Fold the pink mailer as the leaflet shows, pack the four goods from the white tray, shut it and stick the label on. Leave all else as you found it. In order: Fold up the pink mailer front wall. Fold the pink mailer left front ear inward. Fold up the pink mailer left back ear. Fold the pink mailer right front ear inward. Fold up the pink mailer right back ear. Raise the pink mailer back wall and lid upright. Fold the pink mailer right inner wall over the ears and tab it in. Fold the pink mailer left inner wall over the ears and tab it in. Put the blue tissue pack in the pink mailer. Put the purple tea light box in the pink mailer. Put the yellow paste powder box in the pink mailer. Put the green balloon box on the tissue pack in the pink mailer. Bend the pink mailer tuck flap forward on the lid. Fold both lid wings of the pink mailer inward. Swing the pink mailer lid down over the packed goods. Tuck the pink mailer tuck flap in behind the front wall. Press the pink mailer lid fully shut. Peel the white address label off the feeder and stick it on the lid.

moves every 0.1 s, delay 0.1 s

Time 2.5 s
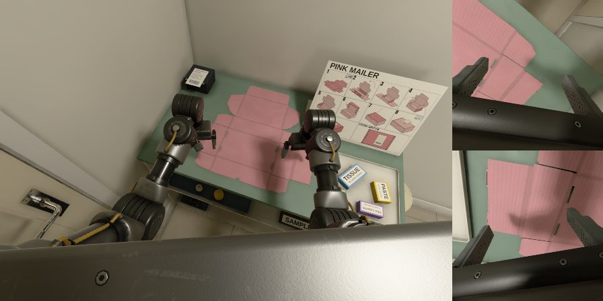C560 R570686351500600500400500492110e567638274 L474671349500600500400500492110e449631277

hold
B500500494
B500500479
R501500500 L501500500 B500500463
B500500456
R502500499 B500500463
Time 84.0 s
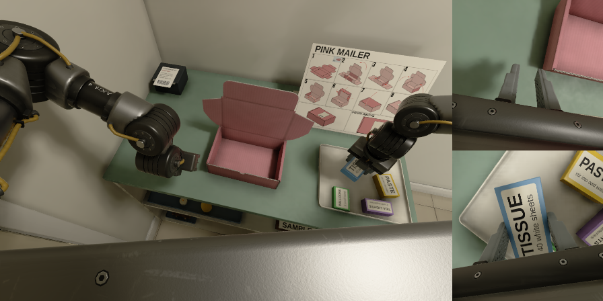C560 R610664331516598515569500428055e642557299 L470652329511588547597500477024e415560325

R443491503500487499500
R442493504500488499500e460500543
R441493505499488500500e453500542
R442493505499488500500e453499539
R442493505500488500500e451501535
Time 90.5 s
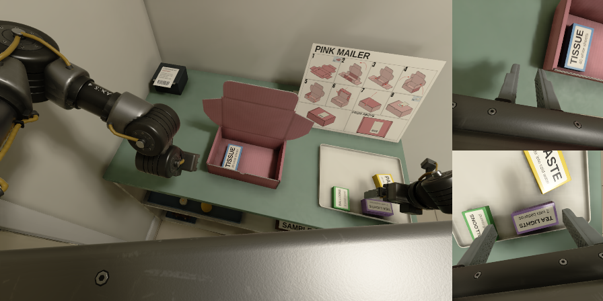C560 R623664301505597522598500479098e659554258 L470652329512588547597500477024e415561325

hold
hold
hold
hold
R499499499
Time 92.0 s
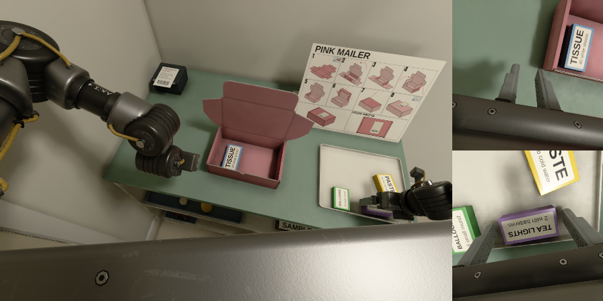C561 R624676300504597522599500486098e658559264 L470652329511588547597500477024e415561325

hold
hold
R499499500500500500497
R499500500
R500500500
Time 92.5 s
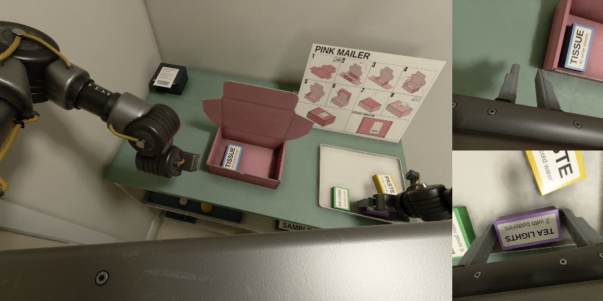C560 R624679300504597522599500486095e657561265 L470652329511588547597500477024e415561325

R500500500500500500497
hold
R500500500500500500497
hold
R500500500500500500497
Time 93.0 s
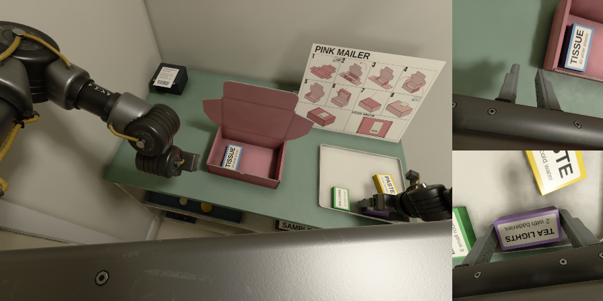C560 R624680300504597522599500486089e657561265 L470652329512588547597500477024e415561325

hold
R500499500500500500497
hold
R500500500500500500497
hold
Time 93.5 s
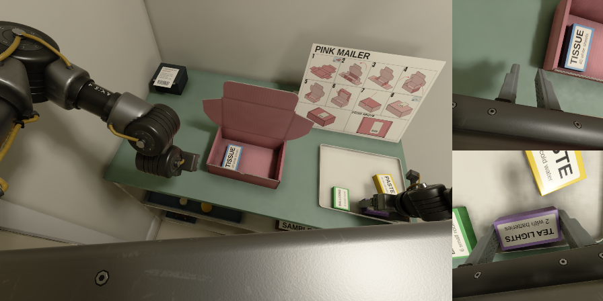C560 R624679300503597522599500486081e657561265 L470652329511588547597500477024e415561325

hold
R500499500
R500491500
R500483500
R499477500
R499475500
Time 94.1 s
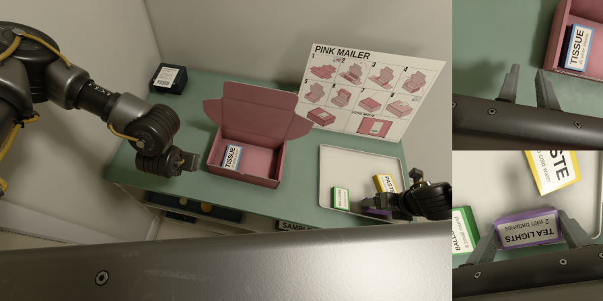C561 R624675300503597522599500486081e658560263 L470652329511588547597500477024e415561325

R495469502
R488465503
R472473508500501500500
R457486513500502500500
R448495517500502500500
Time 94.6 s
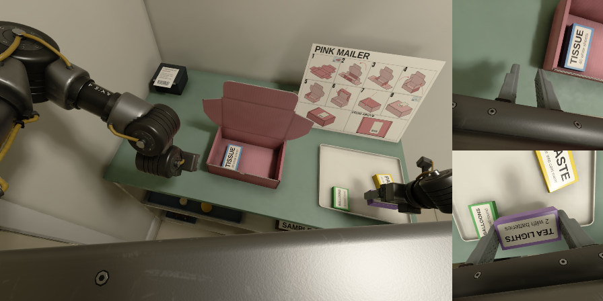C560 R617662302503597523599500485081e659555259 L470652329511588547597500477024e415561325

R447497518e476519567
R446497517500502500500
R447495517500502500500
R447495516500502500500
R446494517500502500500
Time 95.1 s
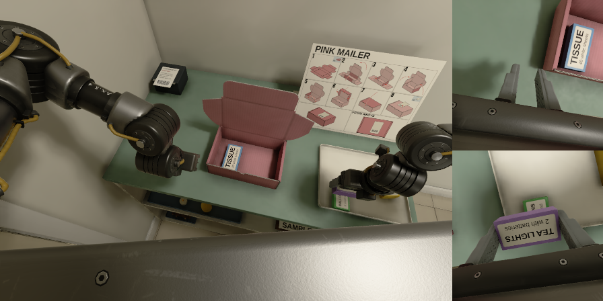C560 R591659310504597523598500482081e647564290 L470652329511588547597500477024e415561325

R446495516499502500500e435502571
R447495517499502500500e428490566
R448494517500503500500e426485557
R447494516e424481548
R446495515500502500500e427485537
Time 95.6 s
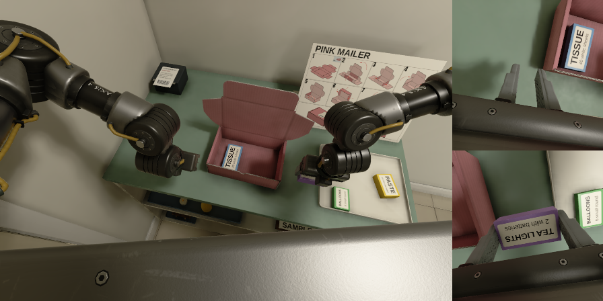C561 R564657318505597522598500479081e615563323 L470652329511588547597500477024e415560325

R446495515e433489527
R446495515e436486521
R446495515500501500500e437485516
R447495515e443487511
R450496514e452492506
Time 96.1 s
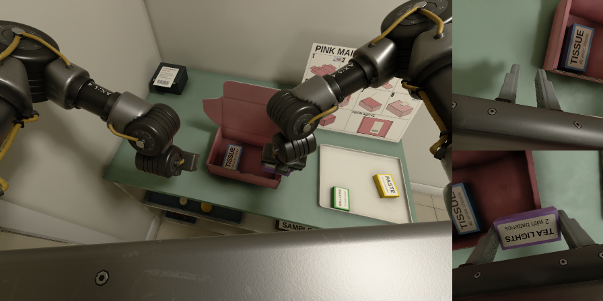C561 R538654325506597522597500477081e581556337 L470652329511588547597500477024e415561325

R467497509
R486498504
hold
hold
hold
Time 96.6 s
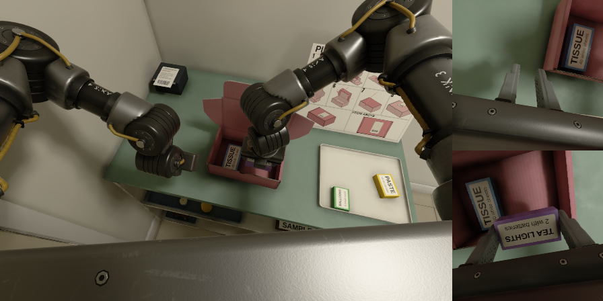C560 R527654329506597522597500477081e567553338 L470652329512588547597500477024e415561325

hold
R500517503500501500500
R501533505
R502543505
R502541504
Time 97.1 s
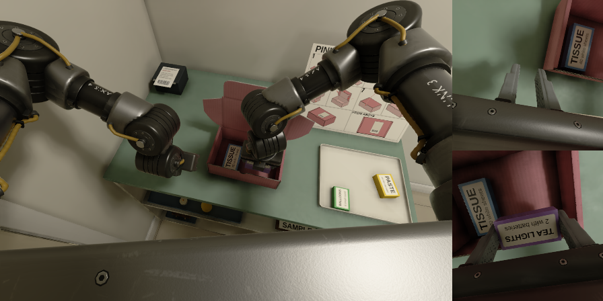C560 R527662330506597522597500476081e568559338 L471652329512588547597500477024e415561325

R501537501
R500531500
R499525499
R500520499500500500509
R500512500
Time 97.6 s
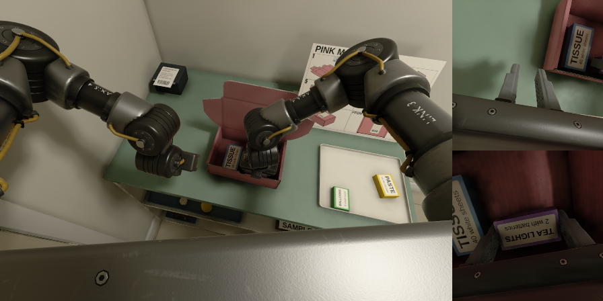C560 R527678330506597522597500476081e569573335 L470652329512588547597500477024e415561325

hold
hold
R500497499
R500484499e500486504
R500470500e500475507
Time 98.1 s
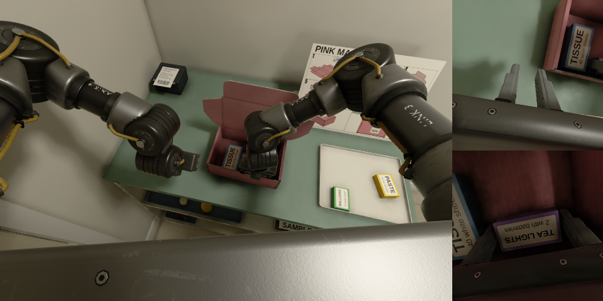C560 R527679330506597522597500476090e569575334 L470652329512588547597500477024e415561325

R500460499e499467508
R500456497
R499453497
R502455496500500500497
R521472496501500499496
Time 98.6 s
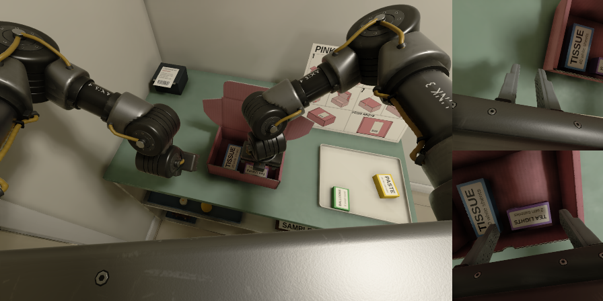C560 R527659329505597522597500476090e568560337 L470652329512588547597500477024e415561325

R542489496503499499500
R555502495504499499497
R557504495504499499500e550501492
R557504495504499499497
R556502495504499499500
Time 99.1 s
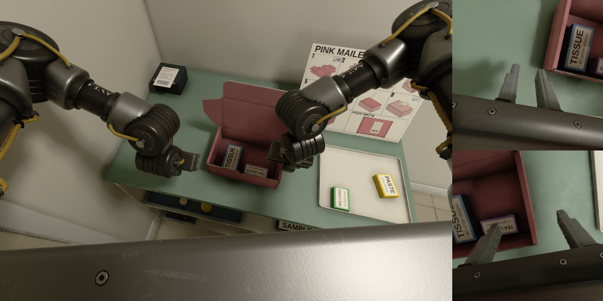C561 R548655328506596528597500477080e585555336 L470652329511588547597500477024e415561325

R555502495504499499497
R556503495504499499500e570508464
R557503495504499499497e575512452
R557503495504499499500e577510441
R556503494504498499497
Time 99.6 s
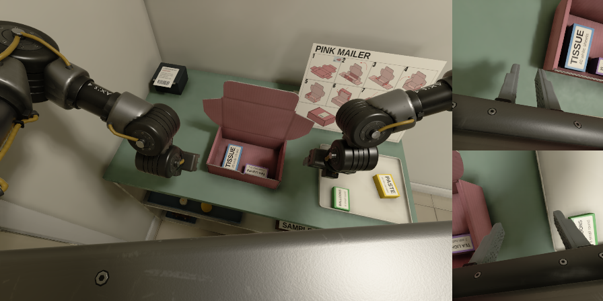C561 R576656325507594534598500479074e619558321 L470652329512588547597500477024e415560325

R555504493504497499500
R555505490503494499497
R555504489501491500500
R556505489501489500500
R556506489501489500500
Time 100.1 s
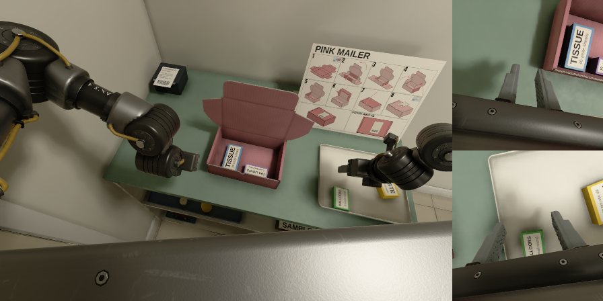C560 R603658322505592538599500487068e651559284 L470652329512588547597500477024e415561325

R555507489501491500500
R553507489500493500500
R554509488500494500500
R551509489500494500500
R534506492
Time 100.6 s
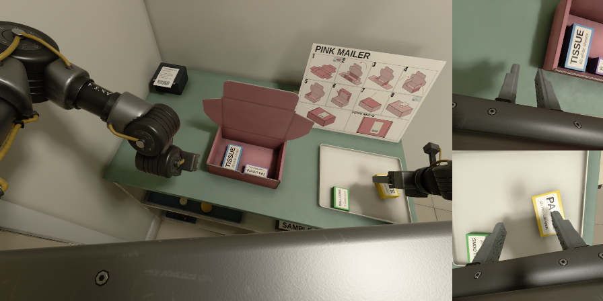C560 R631662316500592539600500501068e660554256 L470652329512588547597500477024e415561325

hold
R501500500
R499499500500500500500
hold
hold
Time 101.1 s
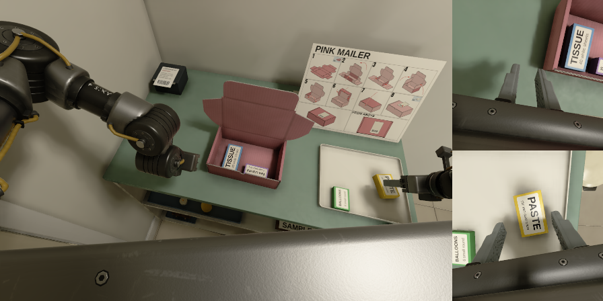C561 R637663315499592539600500503068e661552251 L471652329512588547597500477024e415561325

R502514500
R503526501
R502531501
R501527501
R500523500
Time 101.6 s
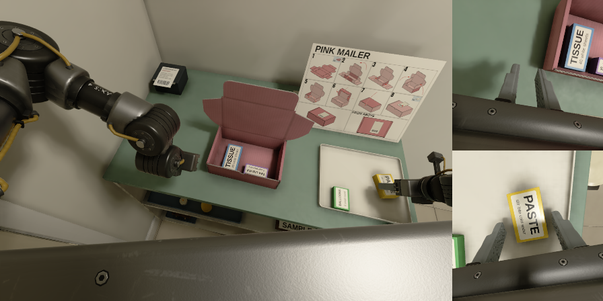C561 R638672315499592539600500503068e660555257 L470652329511588547597500477024e415561325

R499519499
R499511499
hold
R501500500
R500500500500500500497
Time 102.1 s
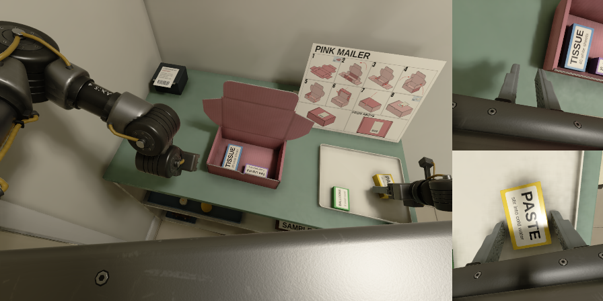C560 R638679315499592539600500503068e658560263 L470652329512588547597500477024e415561325

R500500500500500500496
hold
R500500499500500500497
hold
R500500500500500500497
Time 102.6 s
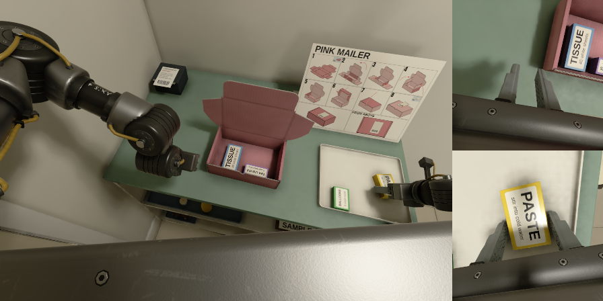C560 R638679315499592539600500503061e658560263 L470652329512588547597500477024e415561325

R500499500
R500499500500500500497
hold
R500500500500500500497
hold
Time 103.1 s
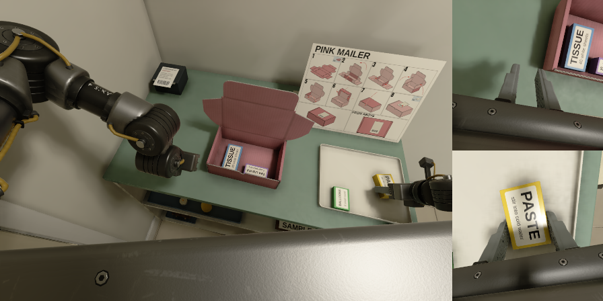C560 R638679315499592539600500503052e658560263 L470652329512588547597500477024e415561325

R500500500500500500497
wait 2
R500499500
R500491500
R500483500
R500477500
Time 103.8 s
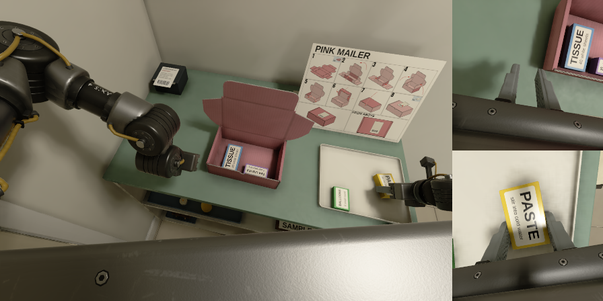C561 R638677315499592539600500503051e658559262 L470652329511588547597500477024e415561325

R498475500
R494468501501501500500
R487464503
R472472506500503500500
R456485509499504500500
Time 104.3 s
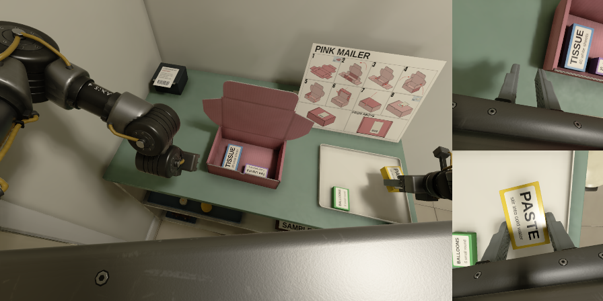C560 R634662316499592540600500502051e660553253 L470652329511588547597500477024e415561325

R447493512500505500500
R446495512500505500500
R446495512500507500500
R446495511500509500500
R446495512500510500500
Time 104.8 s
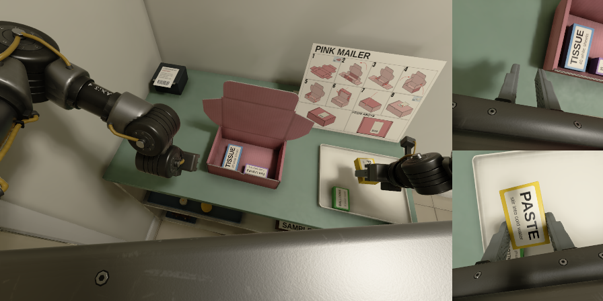C560 R609659321503592539600500492051e657558268 L470652329511588547597500477024e415561325

R446495512500510500500e461515580
R446494515500508500500e450509586
R447494515500505500500e440505582
R446495515e433503575
R447497515499502500500e425495567
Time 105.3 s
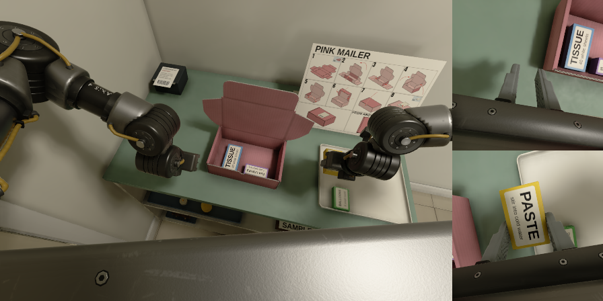C561 R582656327507592539598501480051e637565304 L470652329511588547597500477024e415561324

R447497515e421487560 Le503496500
R447496516e419479551
R446496516500501499500e421482541
R446496516e422480531
R446496515500502500500e430484521
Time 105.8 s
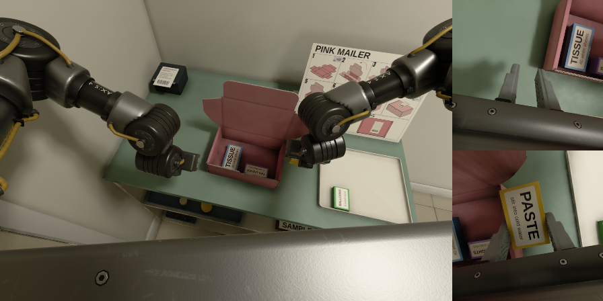C561 R556655335509592538598500478051e599559331 L470652329511588547597500477024e416560325

R447497515e441491513
R447497515e449496508
R450497514e451493505
R467497509500501500500e465493502
Re484495501
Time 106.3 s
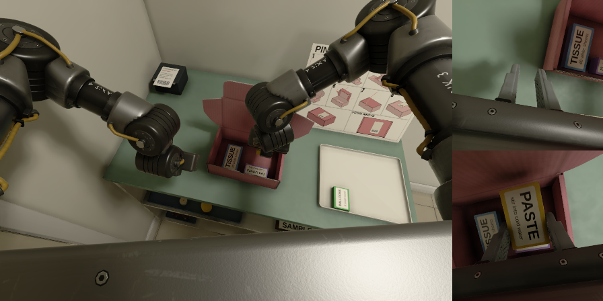C561 R530653342509592538597500476051e569554338 L470652329511588547597500477024e416560325

hold
hold
R501500500
R500509501
R501525503
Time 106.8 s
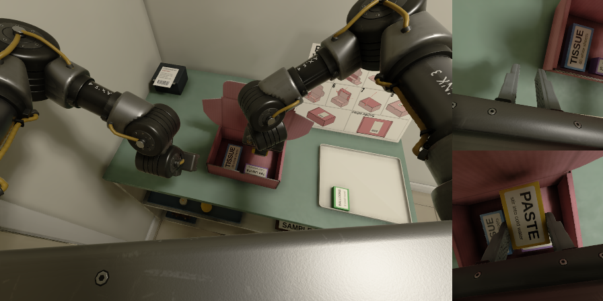C560 R529653342510592538597500476051e565553338 L470652329511588547597500477024e415560325

R502537504500499501500
R503542504
R502540502
R500535500e505533493
R499528500e506531492
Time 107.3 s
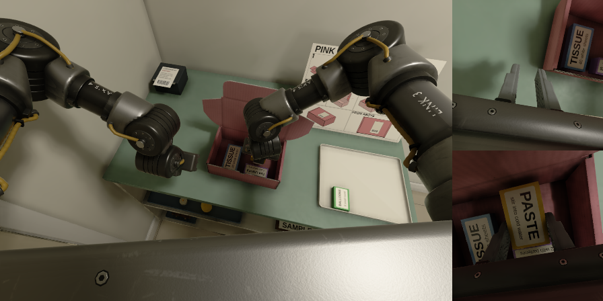C561 R529671344509592538597501476051e567566336 L470652329511588547597500477024e415560325

R500523500
R500516500500500500509
hold
hold
hold
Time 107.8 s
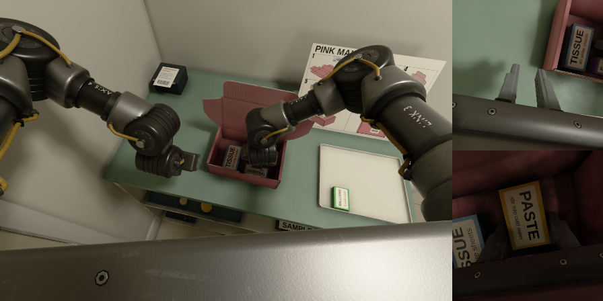C560 R529680344509592538597500476060e569576334 L470652329512588547597500477024e416560325

R500492500
R500477500
R500464499
R500457498
R499454497
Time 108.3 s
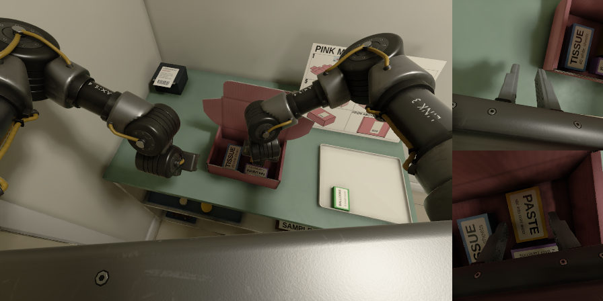C560 R529670343509592538597501476060e570571335 L470652329512588547597500477024e416560325

R499453496e491455507
R508463490498500500506e497456505
R524481479494500501500e519471501
R538497470491500502500e543490498
R545503467490500503500e554500492
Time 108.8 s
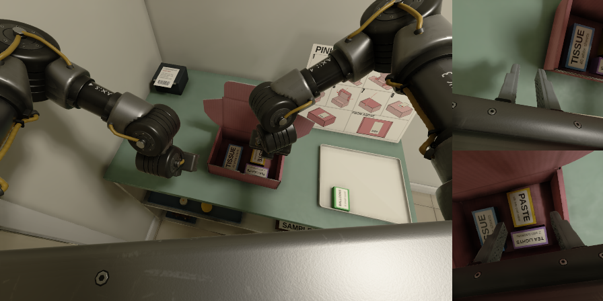C560 R535654338508594534597501476066e572553338 L471652329512588547597500477024e416560325

R546505469491500502500
R546505470492499501500
R545506471495499501500
R547507473e560515474
R550509474e565519467
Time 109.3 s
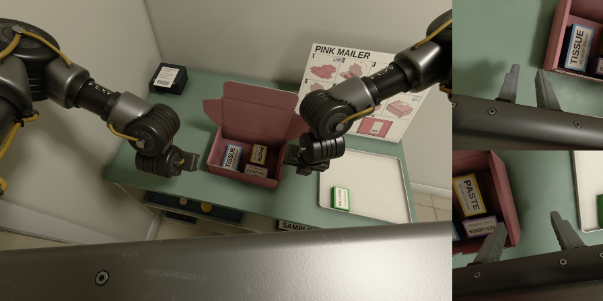C560 R558656323505597522597501477066e598555332 L471652329512588547597500477024e416560325

R552510476500499500500e566518458
R552511476
R551511476500499500500
R550511476
R549512477500499500500
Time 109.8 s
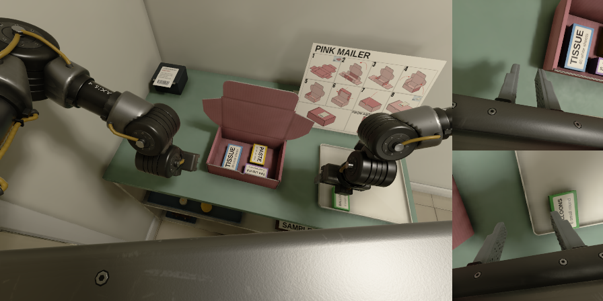C561 R583661311504597522598501478066e631562311 L470652329512588547597500477024e416560325

R540510482
R523505490
hold
hold
hold
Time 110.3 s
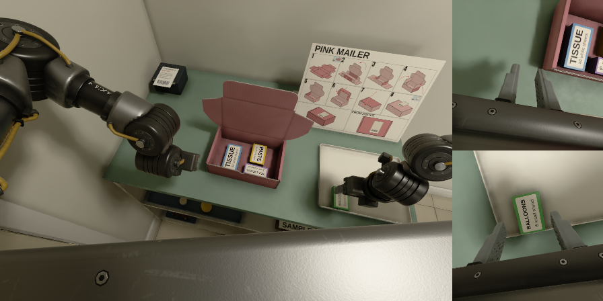C560 R596664306504597522598501479066e648563288 L470652329511588547597500477024e415560325

hold
hold
R501513500500500499500
R501525501e495513504
R501530500e495515503
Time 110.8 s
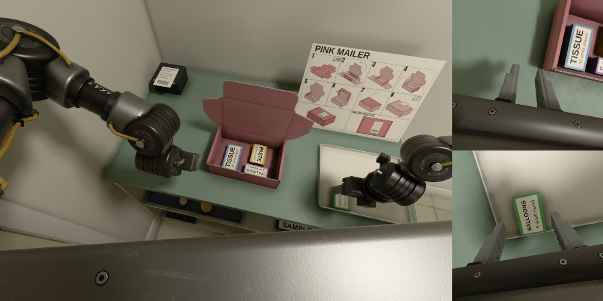C560 R596667306505597522598500479066e648563289 L470652329511588547597500477024e415560325

R501525500e496513501
R500522499
R500519499
R500512500
hold
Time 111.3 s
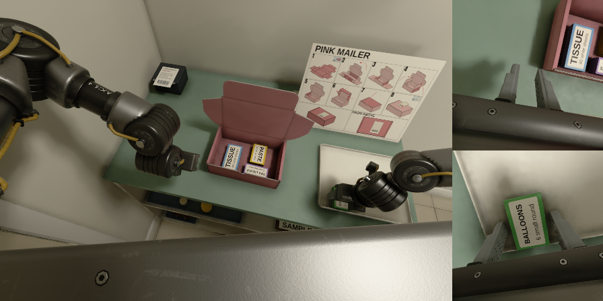C560 R596679306505597522598500479066e646570290 L470652329511588547597500477024e416560325

hold
R500499499500500500497
R500499499500500500496
hold
R500500500500500500497
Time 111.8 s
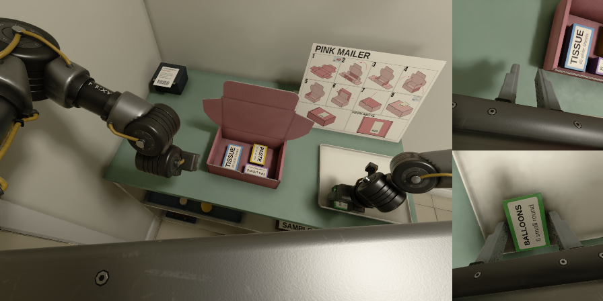C560 R596679306505597522598500479062e645571290 L470652329512588547597500477024e416560325

hold
R500500500500500500497
hold
R500500500500500500497
hold
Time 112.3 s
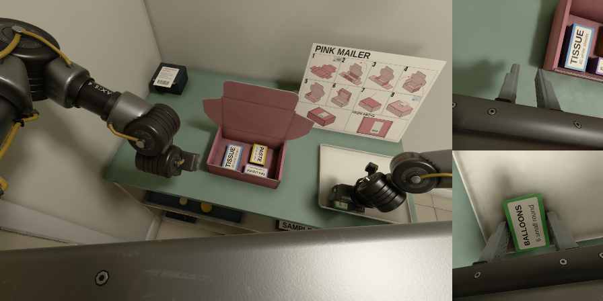C560 R596679306505597522598500479053e646571290 L470652329512588547597500477024e416560325

R499500500500500500497
hold
R500500500500500500497
hold
hold
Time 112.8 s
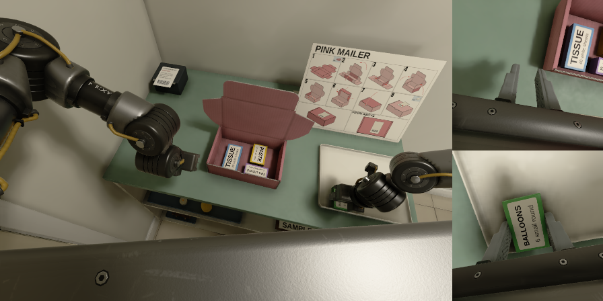C560 R596679306505597522598500479049e645571290 L470652329512588547597500477024e416560325

R500498499
R500491499
R499483500
R499478501
R499476500
R494468502
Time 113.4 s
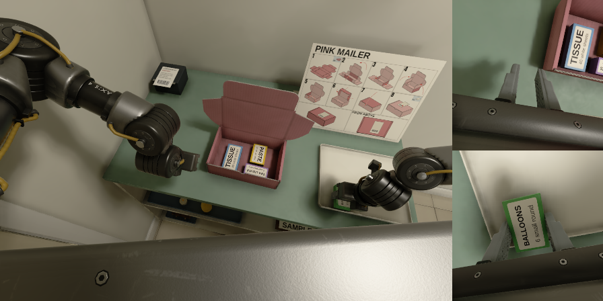C560 R596674306505597522598500479049e647568289 L470652329511588547597500477024e416560325

R485463506
R469471513
R455483519
R447491523500501499500
R444492525
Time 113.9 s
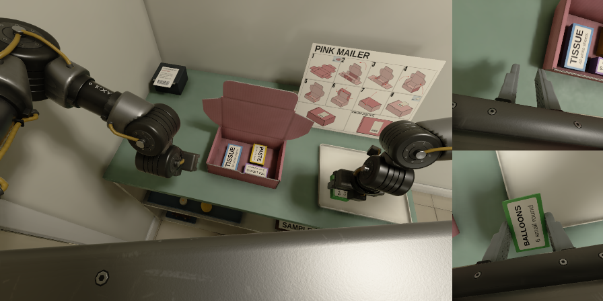C560 R586660310504597522598500479049e637563304 L470652329511588547597500477024e415560325

R445491525500501500500e428491556
R447490525500502500500
R448491524
R445492523
R444493523e437487523
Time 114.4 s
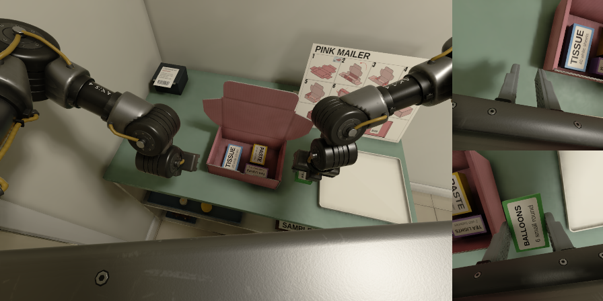C560 R559656322505597522597500477049e604560329 L470652329511588547597500477024e416560325

R444495521e436483519
R444497521e439487513
R443498519
R443498518
R444499518
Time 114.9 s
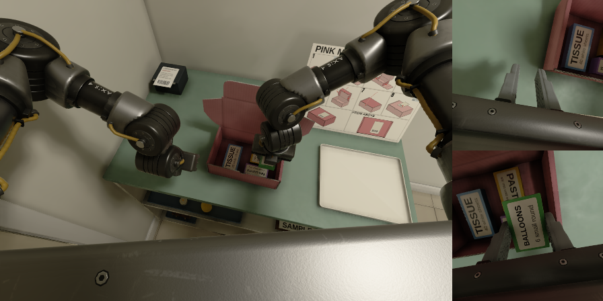C560 R531654332506597522597499477049e574555338 L471652329512588547597500477024e416560325

R444499519500501500500
R447499518
R464499511
hold
hold
